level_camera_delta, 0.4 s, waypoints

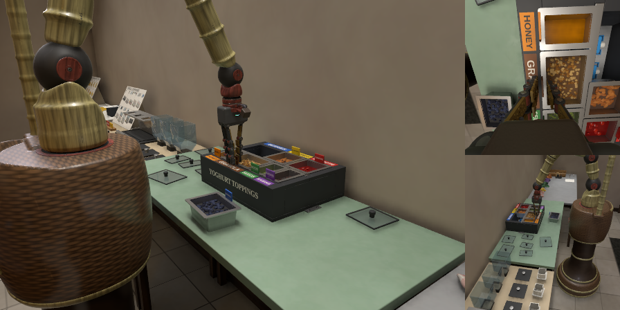R -4 361 1158, 2 100 1, 83 -2 56, 20. Base. Camera 491, -1 29 96, 100 3 0

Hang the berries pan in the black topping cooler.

R500475497 B500500500
